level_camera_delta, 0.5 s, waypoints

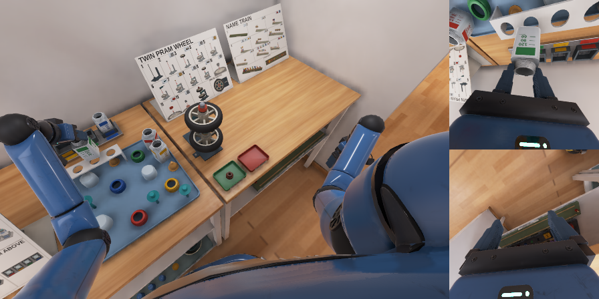R 494 737 458, 0 100 0, -94 0 -33, 94. L -502 537 425, -12 82 55, -97 1 -23, 41. Base. Head -19 55. Camera 1509, 0 82 57, 100 0 0

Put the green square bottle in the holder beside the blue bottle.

R500500500 L410523606501476501491 B500500500
